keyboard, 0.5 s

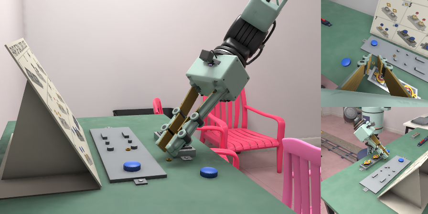R 29 249 802, -56 70 -44, -62 0 78, 24. Camera 293, 0 21 98, 100 -2 0

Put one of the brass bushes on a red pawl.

> f4 s2 x3
